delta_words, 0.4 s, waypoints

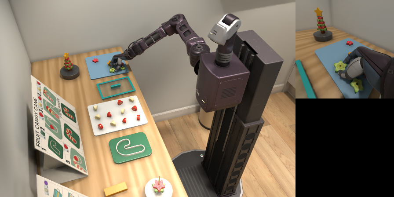R -203 1088 1362, -41 81 -42, -72 0 69, 12, tips 13 22 104, 13 56 105, 6 37 58, -8 34 52, -18 33 47. Base. Camera 1968, 0 70 71, 100 0 0

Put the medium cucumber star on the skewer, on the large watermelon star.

R up 5 close 12t501511497i501488497m500500498r500500498l500501497 B500500500
